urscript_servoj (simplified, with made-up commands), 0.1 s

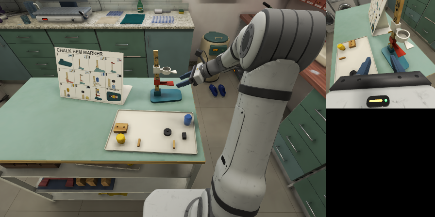R joints 12 25 105 62 63 59, 614 61 207, 25 75 -61, 95 -31 0, 57. Torso joints 516. Base. Camera 3 150 667, 68 0 -73, 0 -100 0
servoj([0.2097, 0.4357, 1.8338, 1.0847, 1.0941, 1.0305])
rq_move(122)
set_torso([0.516])
set_base([0.000, 0.000, 0.0000])

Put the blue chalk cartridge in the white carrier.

servoj([0.2578, 0.3781, 2.0365, 1.1863, 0.9851, 0.9065])
